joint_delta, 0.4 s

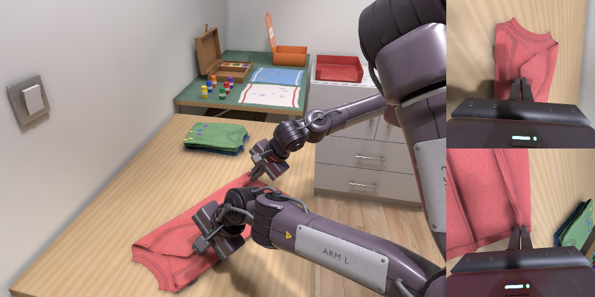R joints 28 18 -72 87 -5 -65 -14, 480 33 22, 53 7 -84, 85 3 53, 3. L joints -39 19 5 117 -2 -47 110, 366 339 29, 53 16 -83, 84 3 54, 3. Torso joints 831. Base. Camera -60 641 595, 64 -58 -51, -67 -74 -1

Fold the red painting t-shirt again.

R499501506507495494499520 L499499500507503494499520
